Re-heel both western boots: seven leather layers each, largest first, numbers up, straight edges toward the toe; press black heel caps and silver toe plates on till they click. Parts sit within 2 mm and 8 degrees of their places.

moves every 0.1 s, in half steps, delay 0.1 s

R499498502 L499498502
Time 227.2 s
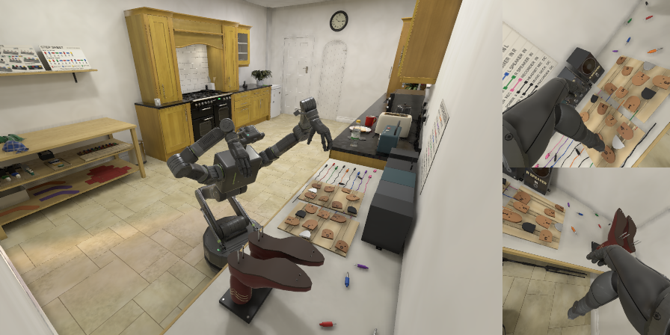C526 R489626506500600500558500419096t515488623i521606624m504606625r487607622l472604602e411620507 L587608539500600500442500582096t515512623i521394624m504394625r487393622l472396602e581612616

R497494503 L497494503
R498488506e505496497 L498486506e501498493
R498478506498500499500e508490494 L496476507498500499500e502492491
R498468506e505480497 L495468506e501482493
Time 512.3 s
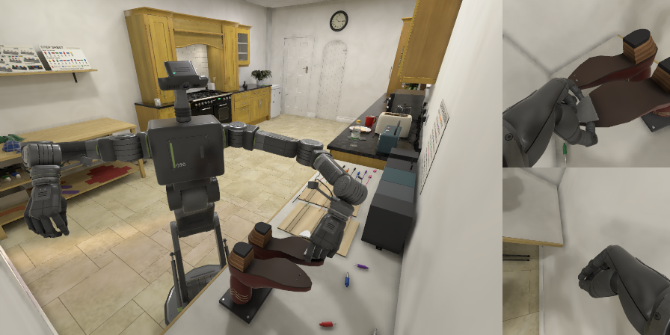C526 R365612380500600500536500407000t515541624i521551626m504550625r488551622l473553610e299582454 L546635380485598511557499582028t516482610i516423611m506455563r490457556l478459551e559588469

L502504501
hold
L500498500
hold
hold
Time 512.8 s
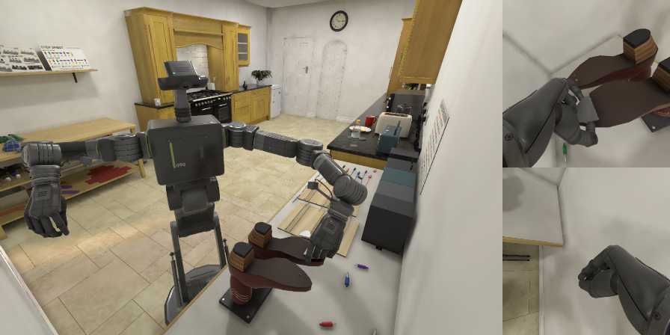C526 R365612380500600500536500407000t515541624i521551626m504550625r488551622l473553610e299582454 L546635380485598511557499582028t516482610i516423611m506455563r490457556l478459551e559588469

Lt501492498i500507498
hold
hold
L501492503500498500500
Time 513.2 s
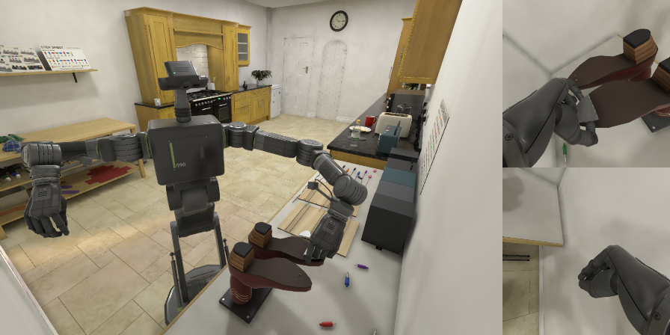C526 R365612380500600500536500407000t515541624i521551626m504550625r488551622l473553610e299582454 L546635380485598511557499582027t517482609i516423611m506455563r490457556l478459551e559588469

L501488503
hold
L501496503
hold
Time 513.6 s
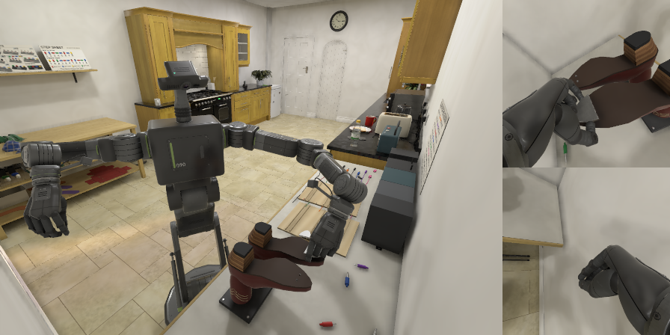C526 R365612380500600500536500407000t515541624i521551626m504550625r488551622l473553610e299582454 L546633380485598511556499583027t517481609i516423611m506455563r490457556l478459551e559588469

L502498501
L500498500
hold
L500500500500502500500
L500502500500504500500
L500504500
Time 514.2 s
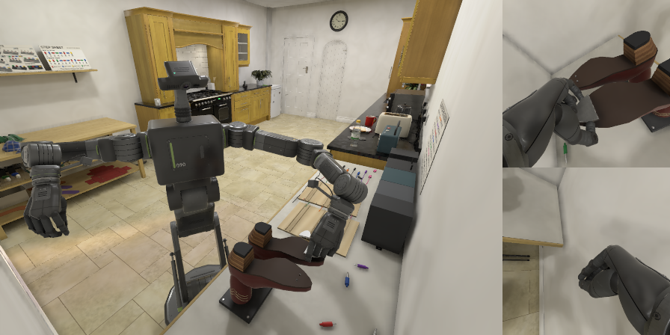C526 R365612380500600500536500407000t515541624i521551626m504550625r488551622l473553610e299582454 L546633380485598511557499582027t517481609i516423611m506455563r490457556l478459551e559588469

L502506501
L502506501
L502504501
hold
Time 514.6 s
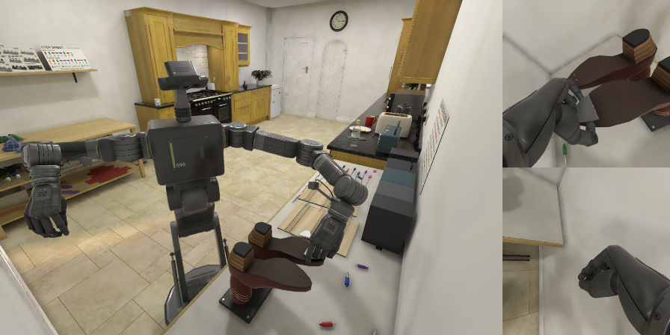C526 R365612380500600500536500407000t515541624i521551626m504550625r488551622l473553610e299582454 L546635380485598511557499582027t517481609i516423611m506455563r490457556l478459551e559588468

L501502503
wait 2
L500504500t501488497i501512497
Lt501486496i502515496
L501506503i502514496
L501506503t501486496
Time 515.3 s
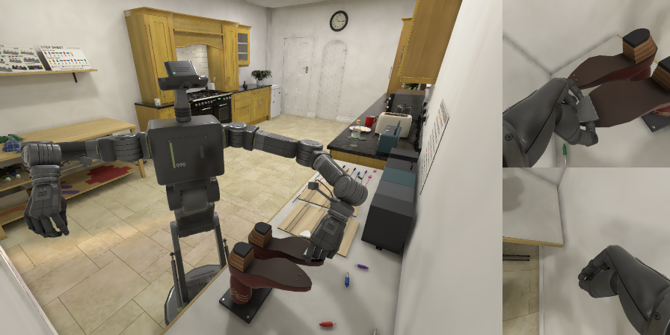C526 R365612380500600500536500407000t515541624i521551626m504550625r488551622l473553610e299582454 L546635380485598511557499582027t517481609i516423610m506455563r490457556l478459551e559589468

L501506503i502514496
L501508503
L501506503
L501504503
hold
L500502504
L501500506
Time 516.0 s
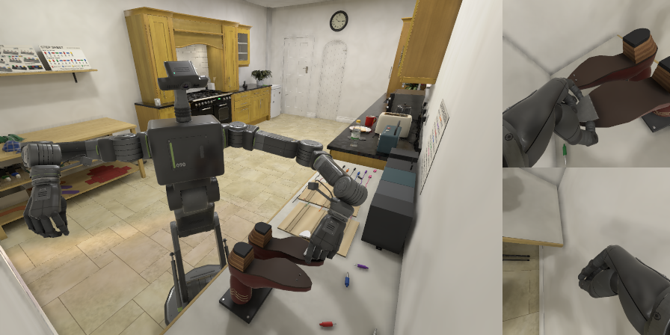C526 R365612380500600500536500407000t515541624i521551626m504550625r488551622l473553610e299582454 L546635380485598511557500582026t517481608i516423610m506455563r490457556l478459551e559589469

L502502504
L504500500
hold
L504502498
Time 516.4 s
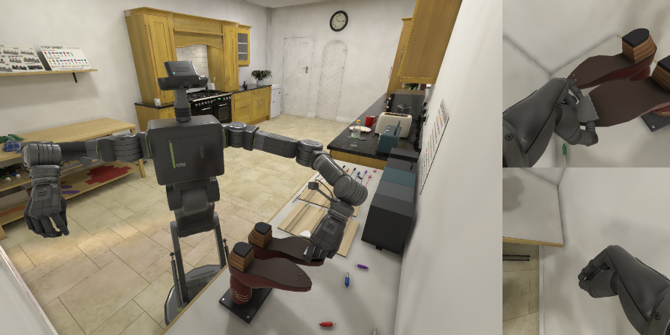C526 R365612380500600500536500407000t515541624i521551626m504550625r488551622l473553610e299582454 L546635380485598511557499582026t517481608i516423610m506455563r490457556l478459551e559589469

L503504499
L500506500
L502506501
hold
L501506498
L499504497
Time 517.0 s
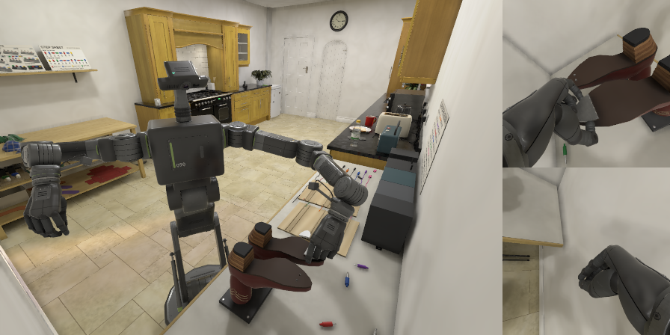C526 R365612381500600500536500407000t515541624i521551626m504550625r488551622l473553610e299582454 L546635380485598511557500582027t517481608i516424609m506455563r490457556l478459551e559589468

hold
L499502497
L497500498
L495500497
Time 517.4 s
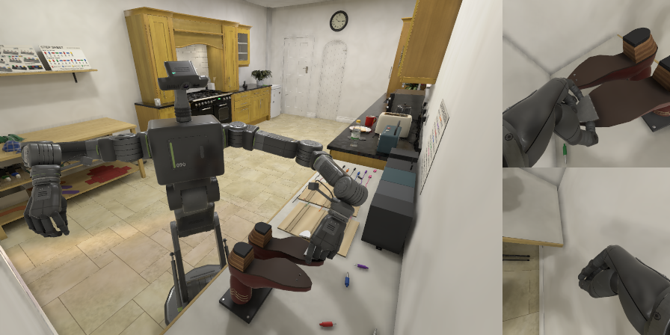C526 R365612381500600500536500407000t515541624i521551626m504550625r488551622l473553610e299582454 L546635380485598511557499582027t517481608i516424609m506455563r490457556l478459551e559589468

hold
L496498502
L497500505
L500502504
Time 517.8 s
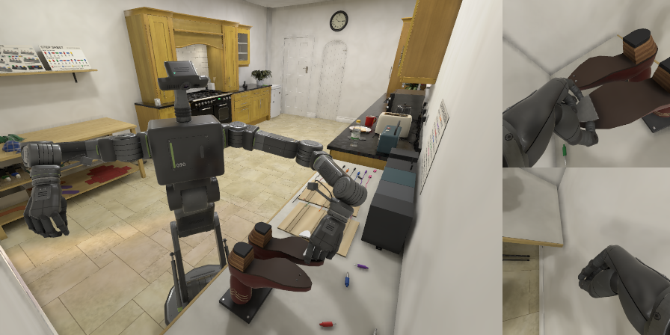C526 R365612380500600500536500407000t515541624i521551626m504550625r488551622l473553610e299582454 L545635380485598511557499582027t517481608i516424610m506455563r490457556l478459551e559589468

L501504503
hold
L502506504
hold
L501508503
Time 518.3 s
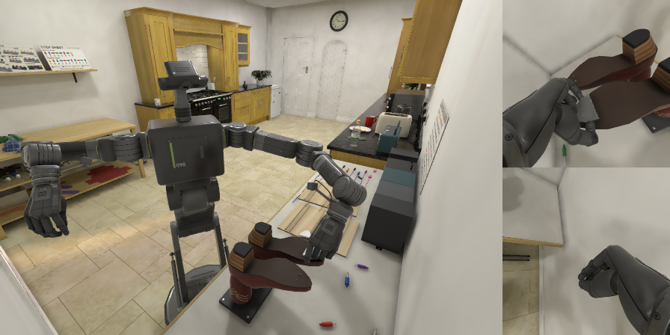C526 R365612380500600500536500407000t515541624i521551626m504550625r488551622l473553610e299582454 L545635380485598511557500582027t517481608i516424609m506455563r490457556l478459551e559589468

L500510504
hold
hold
hold
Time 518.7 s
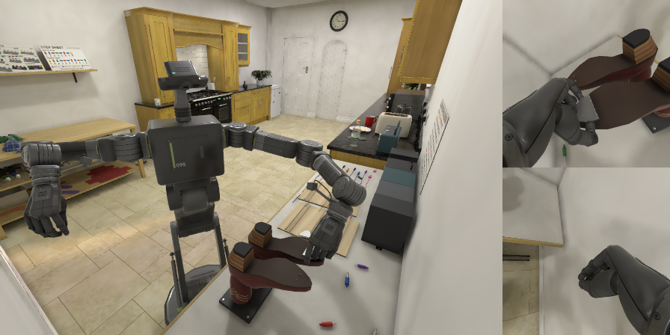C526 R365612380500600500536500407000t515541624i521551626m504550625r488551622l473553610e299582454 L545635380485598511557500582027t517481608i516424609m506455563r490457556l478459551e559589469

L502508504
hold
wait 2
L504508505
L506506509
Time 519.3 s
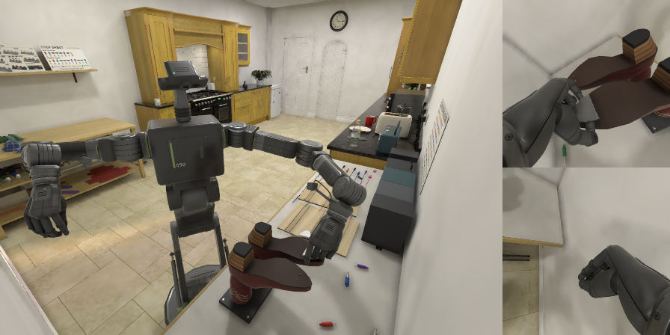C526 R365612380500600500536500407000t515541624i521551626m504550625r488551622l473553610e299582454 L545635380485598511557500582027t517481608i516424609m506455563r490457556l478459551e559589469

hold
L506504506
L508502505
hold
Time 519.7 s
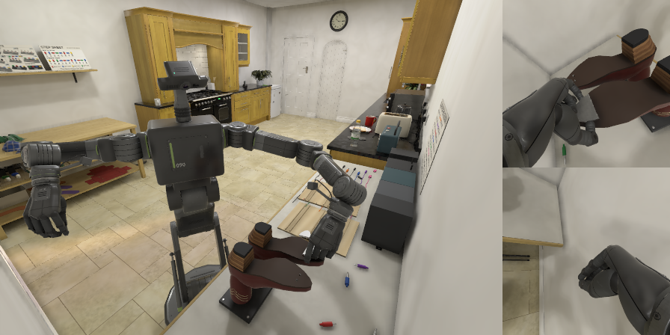C526 R365612380500600500536500407000t515541624i521551626m504550625r488551622l473553610e299582454 L546635380485598511558499582027t517481608i516423609m506455563r490457556l478459551e559589469

L508502503
L507502500
L504502500
L501504498
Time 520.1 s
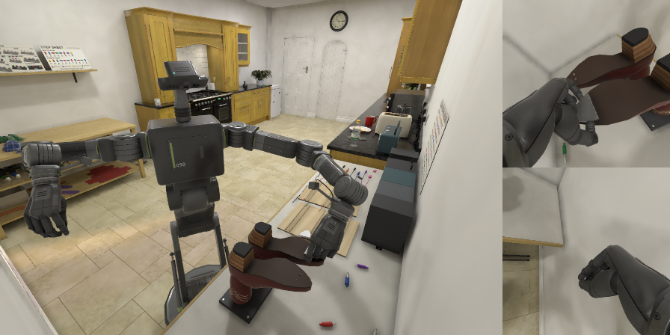C526 R365612380500600500536500407000t515541624i521551626m504550625r488551622l473553610e299582454 L547635381485598511557499582027t517481608i516424609m506455563r490457556l478459551e559589469

L498506499
L500506500
L500506500
L499506497
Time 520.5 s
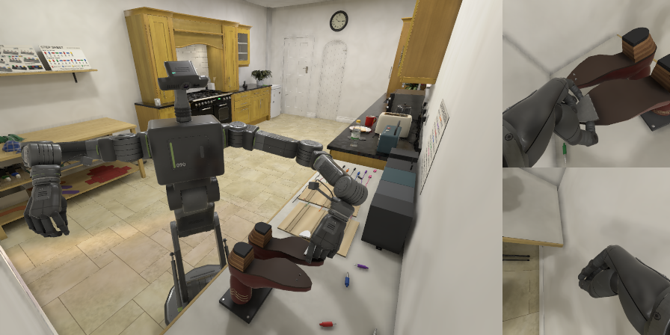C526 R365612381500600500536500407000t515541624i521551626m504550625r488551622l473553610e299582454 L547635380485598511557500582027t517481608i516424609m506455563r490457556l478459551e559589469

L500504496
hold
L500502496
L502502494
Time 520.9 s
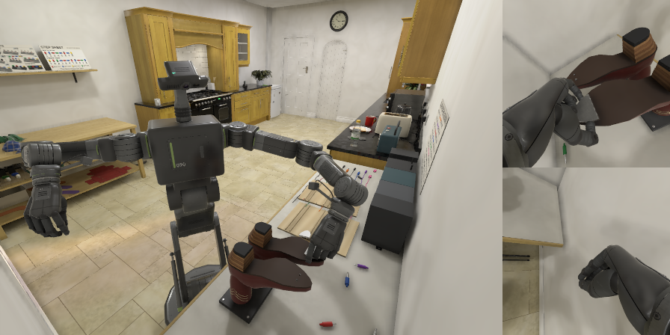C526 R365612381500600500536500407000t515541624i521551626m504550625r488551622l473553610e299582454 L547635380485598511557499582027t517481608i516424609m506455563r490457556l478459551e559589468

hold
L502500497
L499500497
L500502500
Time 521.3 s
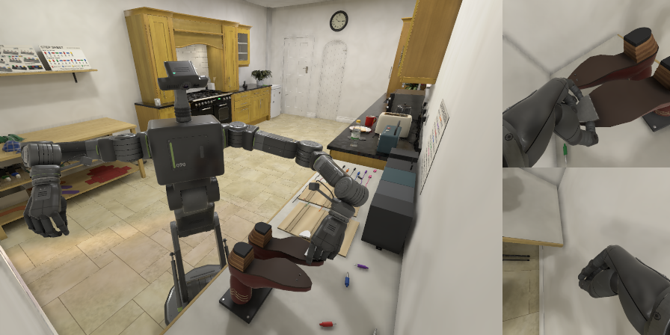C526 R365612381500600500536500407000t515541624i521551626m504550625r488551622l473553610e299582454 L547635379485598511557499582027t517481608i516424609m506455563r490457556l478459551e558589468

L499504502
hold
L500506504
hold
L496502502
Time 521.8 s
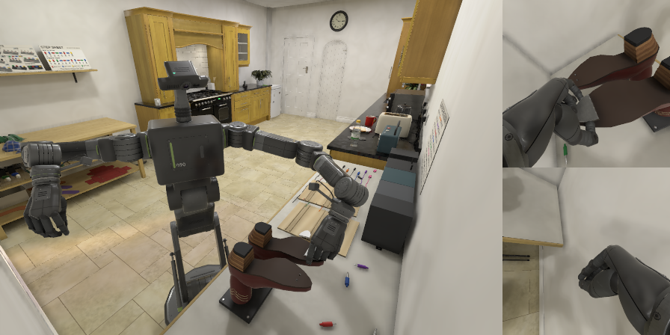C526 R365612380500600500536500407000t515541624i521551626m504550625r488551622l473553610e299582454 L547635379485598511557500582027t517481608i516424609m506455563r490457556l478459551e558589468

hold
L498502503
L496498502
L494500501
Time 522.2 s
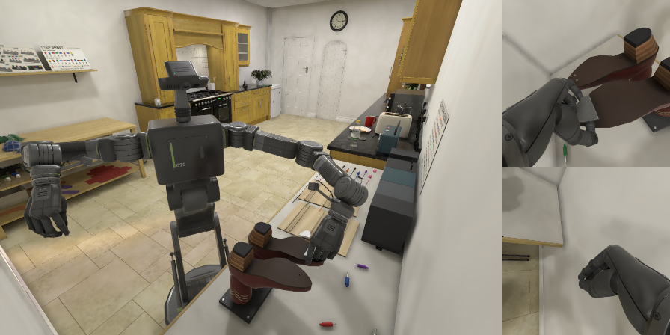C526 R365612380500600500536500407000t515541624i521551626m504550625r488551622l473553610e299582454 L546635379485598511557499582027t517481608i516424609m506455563r490457556l478459551e558589468

hold
L497498501
L499498502
L499502502
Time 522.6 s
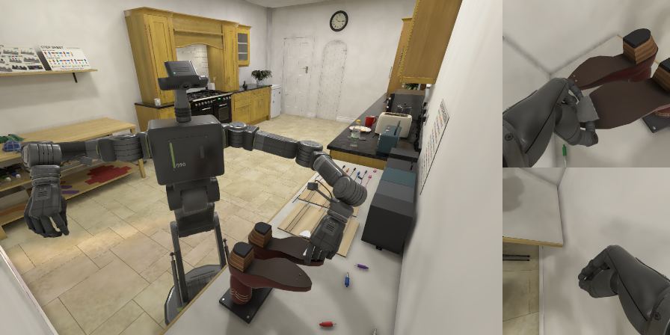C526 R365612380500600500536500407000t515541624i521551626m504550625r488551622l473553610e299582454 L546635379485598511557499582027t517481608i516424609m506455563r490457556l478459551e558589468

L501504503
L501506503
hold
L499506502
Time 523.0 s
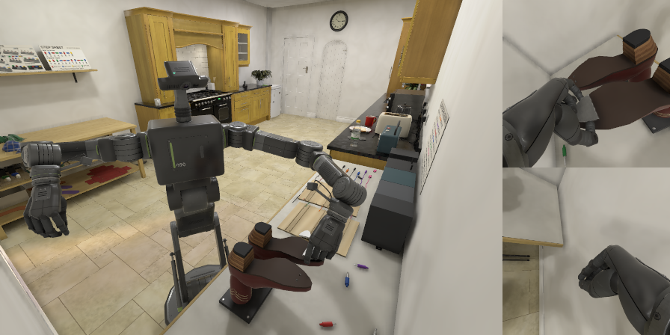C526 R365612380500600500536500407000t515541624i521551626m504550625r488551622l473553610e299582454 L545635379485598511557500582027t517481608i516424609m506455563r490457556l478459551e559589468

L499508502
hold
L499510502
hold
L501508503
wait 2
Lt501485496i501513498
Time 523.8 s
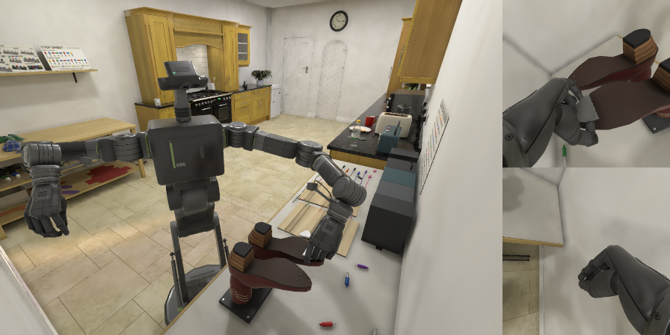C526 R365612380500600500536500407000t515541624i521551626m504550625r488551622l473553610e299582454 L545635379485598511557500582027t517481608i516424609m506455563r490457556l478459551e559590468

L502506501
L502504504
L501504506
L501504506
L502502504
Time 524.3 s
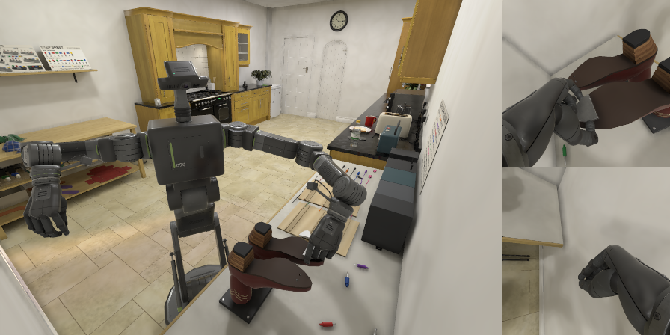C526 R365612380500600500536500407000t515541624i521551626m504550625r488551622l473553610e299582454 L545635380485598511557500582026t517480608i516423610m506455563r490457556l478459551e559589469

L501502506
L502502508
L502500508t501487497i502515496
L504500505t502486495i503516493
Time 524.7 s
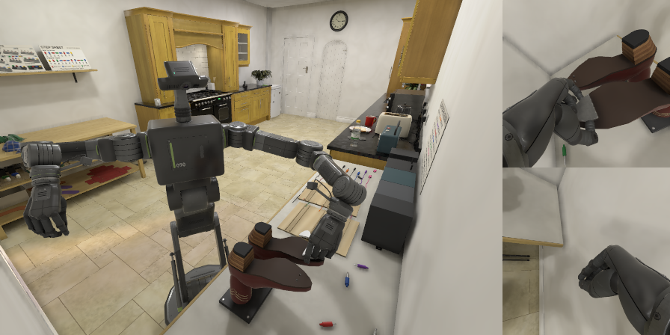C526 R365612380500600500536500407000t515541624i521551626m504550625r488551622l473553610e299582454 L545635380485598511557500582026t517480607i516423610m506455563r490457556l478459551e559589469

L505500503
L506498502
L504498500
L499502502
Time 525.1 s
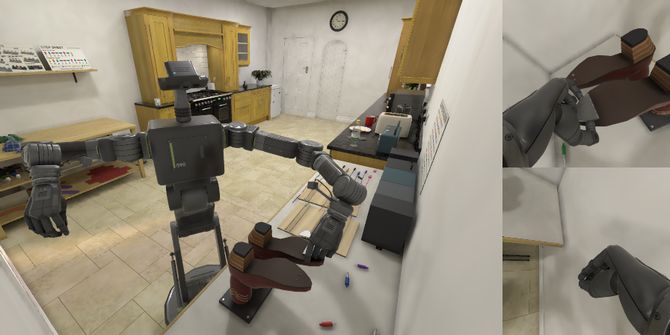C526 R365612380500600500536500407000t515541624i521551626m504550625r488551622l473553610e299582454 L546635381485598512557499582026t518481607i516424609m506455563r490457556l478459551e559589469

L496506502
L498506503
L499508502t500485495i502513495
L499508502
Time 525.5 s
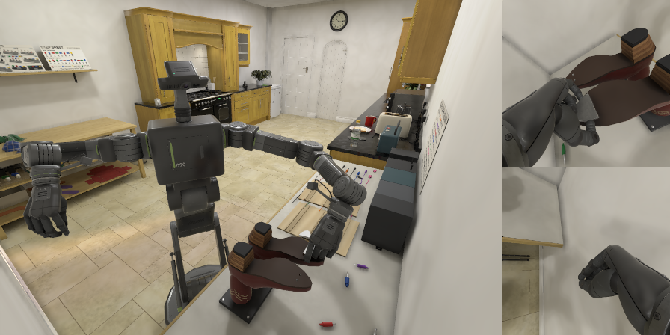C526 R365612380500600500536500407000t515541624i521551626m504550625r488551622l473553610e299582454 L546636381485598511557499582026t518481607i516424608m506455563r490457556l478459551e559590470

L499508502
L499508502
L499508502500500500500
hold
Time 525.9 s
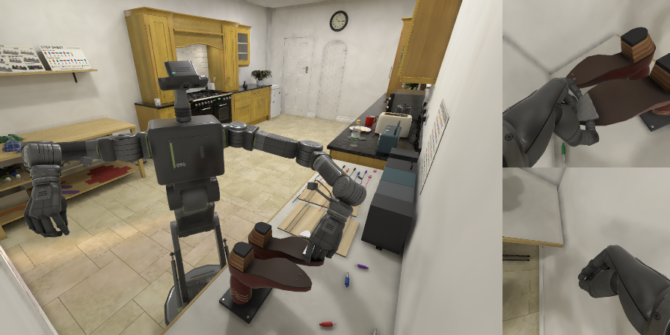C526 R365612381500600500536500407000t515541624i521551626m504550625r488551622l473553610e299582454 L546636381485598511557500582026t518480606i516423607m506455563r490457556l478459551e559590470

hold
Lt499487497i502515497
L497506501
L498504499
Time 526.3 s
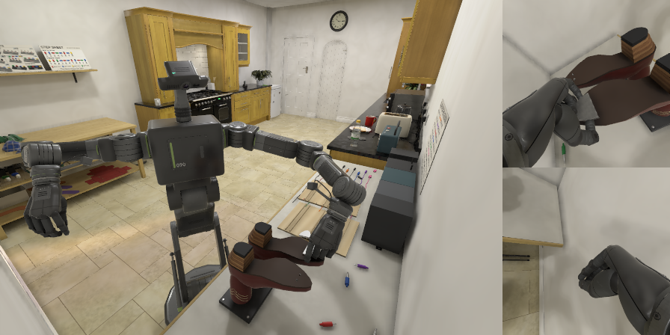C526 R365612381500600500536500407000t515541624i521551626m504550625r488551622l473553610e299582454 L546636381485598510557500582026t518480606i516423607m506455563r490457556l478459551e559590470

L500504500
L501502503
L502502504
L503502502
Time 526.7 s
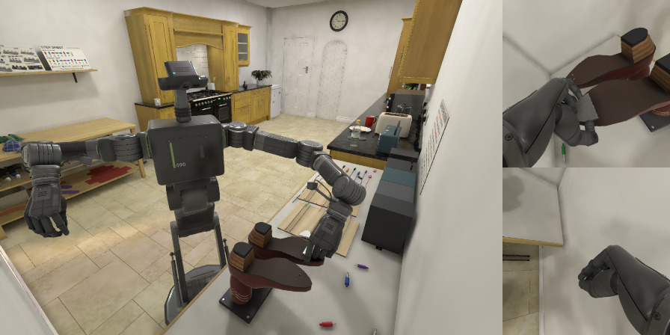C526 R365612380500600500536500407000t515541624i521551626m504550625r488551622l473553610e299582454 L546636381485598510557500582026t517480606i516423608m506455563r490457556l478459551e559590470

L506500499
L504502500
L503506502
hold
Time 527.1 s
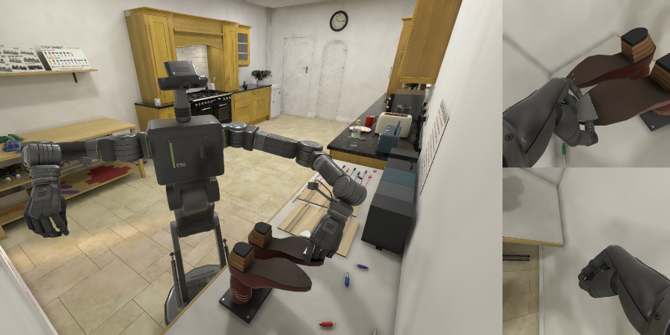C526 R365612380500600500536500407000t515541624i521551626m504550625r488551622l473553610e299582454 L546636381485598511557500582026t516480606i516423608m506455563r490457556l478459551e559590470

L502508501502500501500
hold
L502504501
L503504499
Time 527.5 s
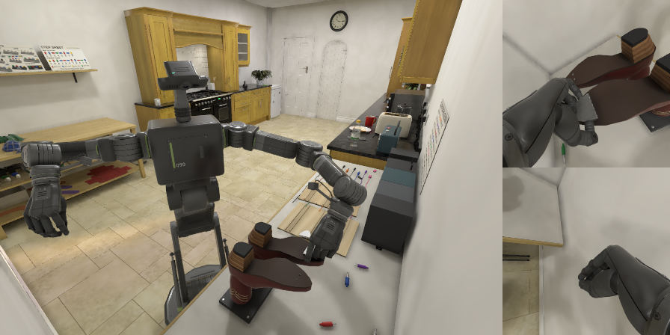C526 R365612381500600500536500407000t515541624i521551626m504550625r488551622l473553610e299582454 L546636381484598511557500582026t516480606i516423608m506455563r490457556l478459551e559590470

L501504498
L498500499
hold
hold
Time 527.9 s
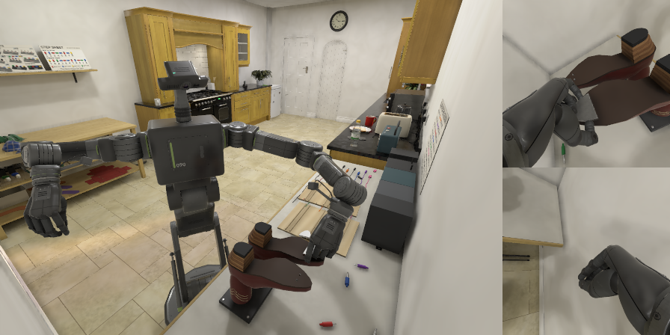C526 R365612381500600500536500407000t515541624i521551626m504550625r488551622l473553610e299582454 L546636381484598511557500582026t516480606i516423608m506455563r490457556l478459551e559590470

L499498502
L496500502
L497502501
L499504502
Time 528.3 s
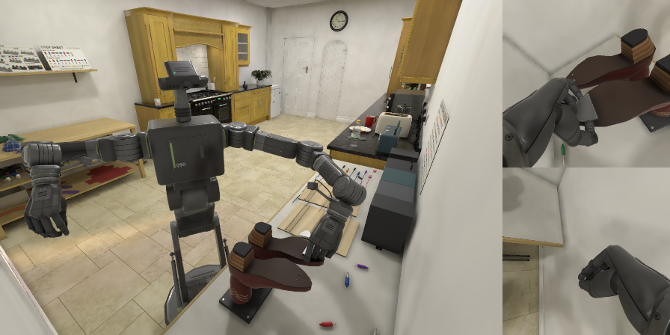C526 R365612380500600500536500407000t515541624i521551626m504550625r488551622l473553610e299582454 L546636381484598511557500582026t516480606i516423608m506455563r490457556l478459551e559590470

hold
L499506502
hold
L501504506
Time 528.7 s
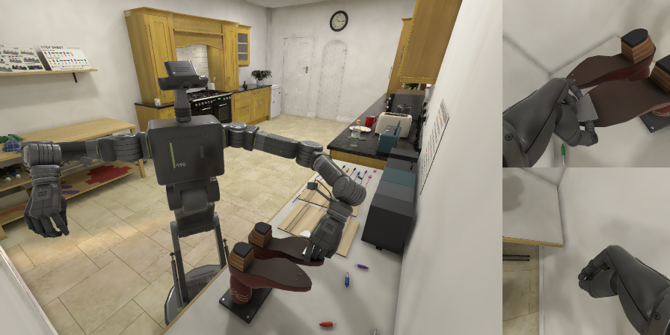C526 R365612380500600500536500407000t515541624i521551626m504550625r488551622l473553610e299582454 L546636381484598511557500582026t516480606i516423608m506455563r490457556l478459551e559590470

L501502506
L501502506
L504500505
L506500506
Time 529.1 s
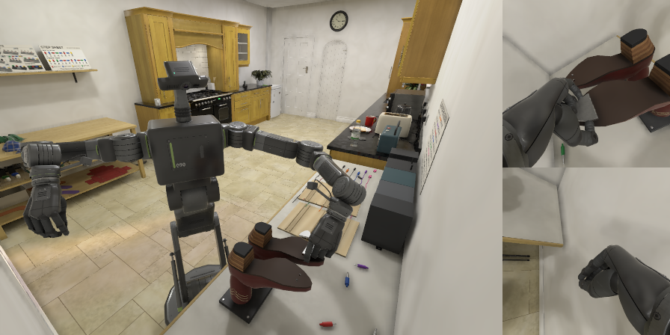C526 R365612380500600500536500407000t515541624i521551626m504550625r488551622l473553610e299582454 L546636381484598511557500582026t516480606i516423608m506455563r490457556l478459551e559590470

L504502505t502486496
L501506503
L502506501
L500506500
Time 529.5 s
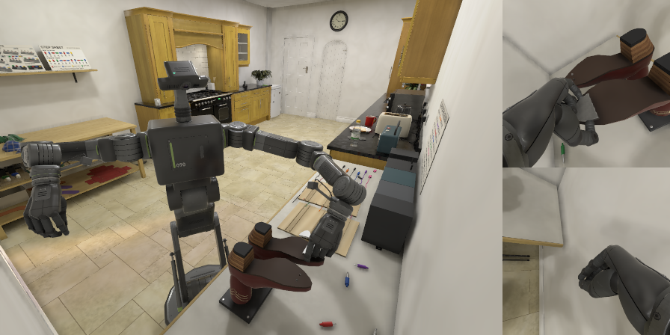C526 R365612380500600500536500407000t515541624i521551626m504550625r488551622l473553610e299582454 L546636382484598511557500582026t517480606i516423608m506455563r490457556l478459551e559590471

hold
L504504500
hold
L506504499
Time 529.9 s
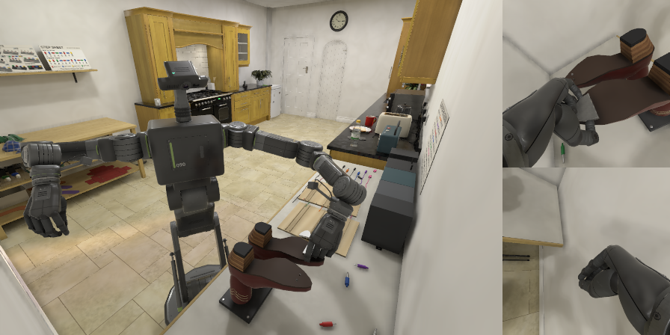C526 R365612381500600500536500407000t515541624i521551626m504550625r488551622l473553610e299582454 L546636382484598511557500582026t518480606i516423608m506455563r490457556l478459551e559590470

L505502496
L508502495
hold
L505500496
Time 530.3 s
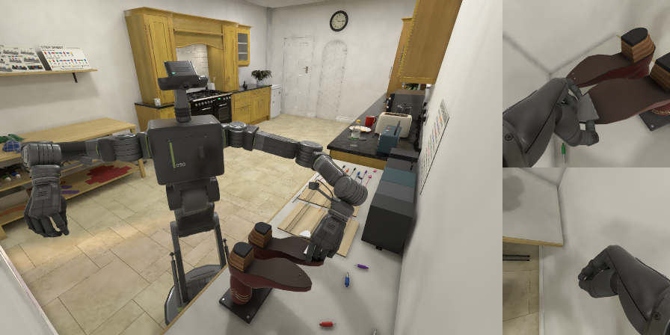C526 R365612381500600500536500407000t515541624i521551626m504550625r488551622l473553610e299582454 L547636381484598511557500582026t518480606i516423608m506455563r490457556l478459551e559590470

L499502497
L498504499
L499504502
L498506503
